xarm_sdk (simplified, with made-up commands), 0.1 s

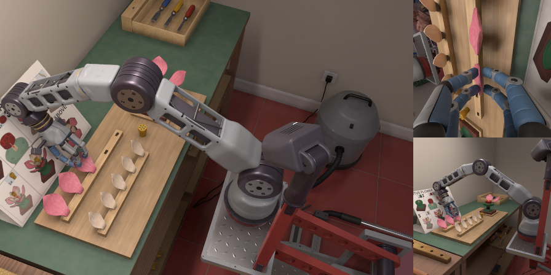R 859 63 81, -57 3 -82, 82 -3 -57, 4, tips 18 -12 147, 18 8 147, -18 8 147, -18 -12 147. Base. Camera 356 687 1147, 11 -62 -78, -96 -28 9
arm.set_servo_cartesian([858.6, 63.2, 81.0, -145.5, -0.2, 87.6])
arm.set_gripper_position(27)
arm.move_thumb(18.2, -12.5, 146.7)
arm.move_index(18.4, 7.5, 147.2)
arm.move_middle(-18.4, 7.6, 146.7)
arm.move_ring(-18.4, -12.0, 146.6)
base.move(0.0, 0.0, 0.0)

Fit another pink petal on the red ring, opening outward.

arm.set_servo_cartesian([858.7, 62.2, 87.0, -145.5, -0.2, 87.6])
arm.set_gripper_position(0)
arm.move_thumb(18.2, -2.9, 143.2)
arm.move_index(18.4, -4.5, 141.2)
arm.move_middle(-18.4, -1.8, 141.7)
arm.move_ring(-18.4, 0.0, 141.6)
base.move(0.0, 0.1, 0.0)
